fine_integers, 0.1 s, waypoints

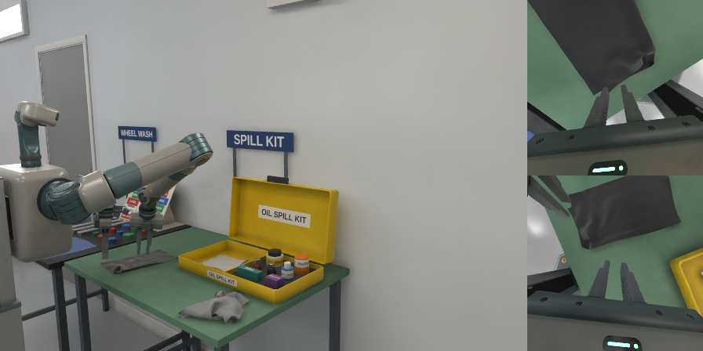R 449 -15 105, 1 29 -96, 85 -51 -15, 24. L 383 183 60, -9 1 -100, -48 -88 4, 27. Base. Camera -503 -1559 697, 73 66 -16, 67 -74 -1
44940,-1521,10475,-25206,-13908,-2260,2384,38329,18278,6024,30266,-7686,-1426,2700,0,0,0

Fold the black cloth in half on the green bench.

43640,68,9853,-24747,-14420,-2587,2384,38150,18495,5936,29531,-10327,-1278,2700,30,-23,-7
